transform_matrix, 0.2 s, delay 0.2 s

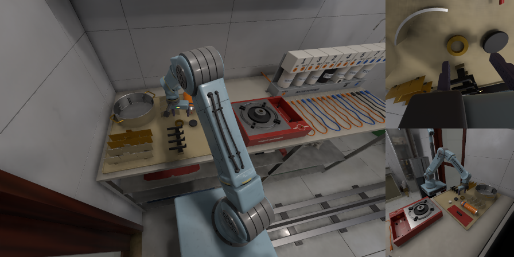R 593 149 84, 0 0 -100, -26 -97 0, 69. Base. Head -12 51. Camera 15 169 647, 62 -13 -77, -21 -98 0
matrix: 0.967 -0.257 -0.003 0.593 -0.257 -0.967 0.000 0.149 -0.003 0.000 -1.000 0.084; gripper: 0.069
base: 0.000 0.000 0.000
head: -0.208 0.882

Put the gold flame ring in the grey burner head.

matrix: 0.967 -0.255 0.002 0.596 -0.255 -0.967 0.005 0.161 0.001 -0.005 -1.000 0.046
